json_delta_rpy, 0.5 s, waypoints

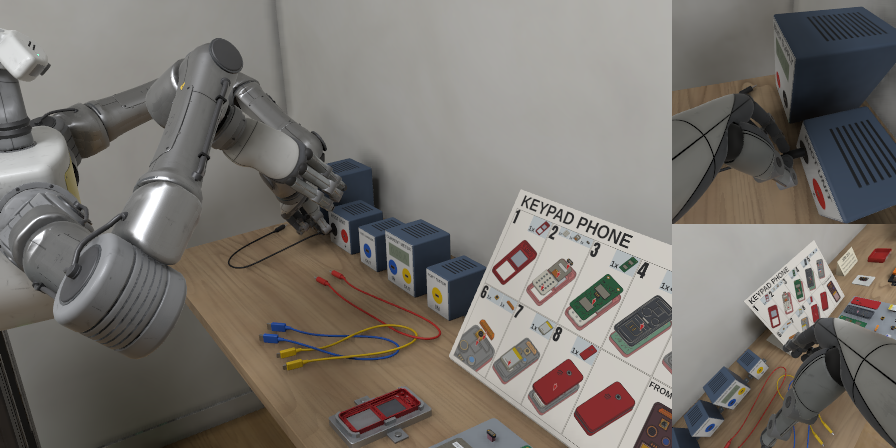R 464 -300 331, 48 58 -66, 56 -78 -28, 104, tips 9 -10 133, 25 112 135, 7 113 135, -11 113 131. L 628 128 41, 53 -15 -83, 15 -95 27, 0, tips 18 -41 123, 20 -61 124, 7 -47 72, -11 -45 65. Base. Camera 161 -1293 670, 31 87 -38, 93 -36 -8

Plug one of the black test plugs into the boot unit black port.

{"right": {"position": {"x": 2.3, "y": 0.8, "z": -0.8}, "rotation": {"roll": -0.1, "pitch": 0.1, "yaw": 0.0}}, "left": {"position": {"x": 8.8, "y": 2.2, "z": -1.9}, "rotation": {"roll": 0.0, "pitch": 0.1, "yaw": 0.5}, "thumb": {"thumb_x": 2.9, "thumb_y": -21.5, "thumb_z": -10.8}, "index": {"index_x": 1.8, "index_y": 19.3, "index_z": -11.2}, "middle": {"middle_x": 0.0, "middle_y": 0.0, "middle_z": 1.0}, "ring": {"ring_x": 0.0, "ring_y": 0.3, "ring_z": 0.6}}, "base": {"forward": 0.4, "left": 0.0, "turn_left": 0.0}}
